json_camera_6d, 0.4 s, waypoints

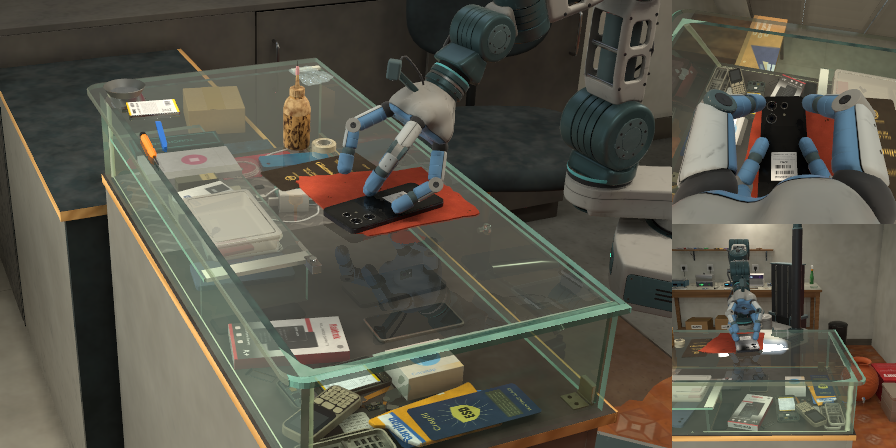R 54 -58 1570, -59 81 -4, -1 4 100, 72, tips 0 -45 158, 45 0 157, 0 45 157, -46 0 157. Camera 717, 3 -89 -46
{"arm": {"position": [0.054, -0.058, 1.570], "rotation": [-0.811, -0.585, 0.019, -0.007, 0.042, 0.999], "gripper": 0.072, "thumb": [0.000, -0.045, 0.158], "index": [0.045, 0.000, 0.157], "middle": [0.000, 0.045, 0.157], "ring": [-0.046, 0.000, 0.157]}}

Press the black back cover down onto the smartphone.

{"arm": {"position": [0.054, -0.043, 1.578], "rotation": [-0.809, -0.587, 0.013, -0.008, 0.033, 0.999], "gripper": 0.072, "thumb": [0.000, -0.045, 0.158], "index": [0.045, 0.000, 0.158], "middle": [0.000, 0.046, 0.158], "ring": [-0.046, 0.000, 0.158]}}
